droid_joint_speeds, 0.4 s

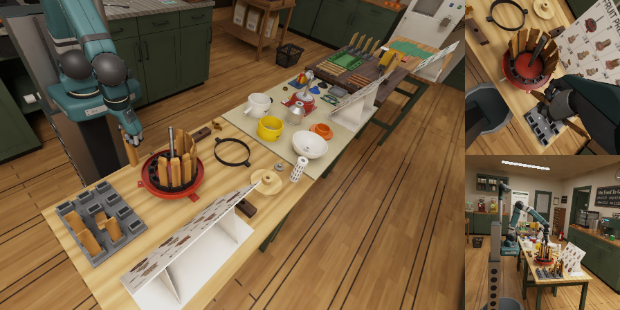R joints 8 6 122 53 -23, 394 -45 1047, -58 -16 -80, 77 21 -60, 0, tips 18 54 118, 23 63 91, 5 64 94. Torso joints 649. Base. Camera 989 -294 1585, -38 59 -71, 75 65 13

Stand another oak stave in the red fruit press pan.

[-0.48, 0.01, -0.01, 0.00, -1.56, 1.00, 0.000, 0.000, 0.000, 0.000, 0.000, 0.000, 0.000, 0.000, 0.000, 0.000, 0.000, 0.000, 0.000]
